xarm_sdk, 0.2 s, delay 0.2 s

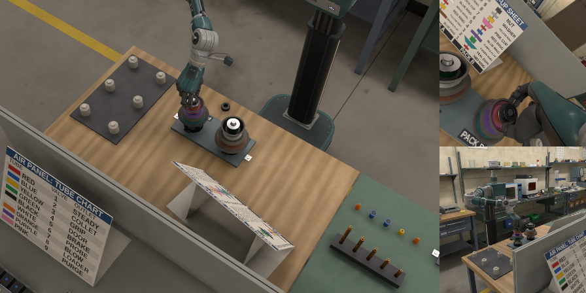R 613 -197 1025, 0 -2 -100, 100 10 0, 41, tips 15 19 124, 24 75 125, 6 74 125, -10 41 65, -21 40 58. Base. Camera 1510 445 2506, -45 -26 -85, -55 83 4
arm.set_servo_cartesian([613.5, -197.1, 1025.3, -180.0, 0.9, 95.5])
arm.set_gripper_position(362)
arm.move_thumb(14.9, 18.7, 124.0)
arm.move_index(23.8, 74.6, 125.2)
arm.move_middle(6.3, 74.4, 125.4)
arm.move_ring(-9.8, 40.7, 65.3)
arm.move_little(-21.2, 39.7, 58.4)
base.move(0.0, 0.0, 0.0)

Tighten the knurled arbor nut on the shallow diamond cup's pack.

arm.set_servo_cartesian([614.1, -196.4, 1026.0, -180.4, 0.6, 101.4])
arm.set_gripper_position(359)
arm.move_thumb(15.1, 18.9, 124.0)
arm.move_index(23.9, 75.3, 125.2)
arm.move_middle(6.5, 75.0, 125.4)
arm.move_ring(-9.9, 39.7, 66.0)
arm.move_little(-21.5, 39.3, 59.2)
base.move(0.1, 0.0, 0.0)
